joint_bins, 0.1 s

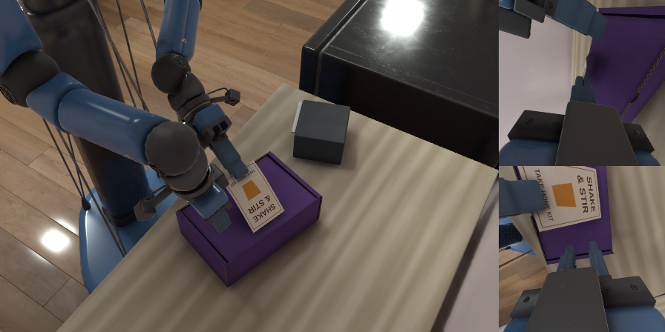R joints -10 10 91 13 -96 -73, 503 -92 133, 5 23 -97, 100 -10 2, 27. L joints -46 -12 99 -53 -46 -25, 467 -2 153, 88 -9 -47, -47 5 -88, 0. Torso joints 832. Base. Camera 896 -380 857, -46 44 -77, 71 71 -2

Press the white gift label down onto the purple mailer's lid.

125 129 126 128 130 130 72 127 128 122 122 130 136 0 128 128 128 128
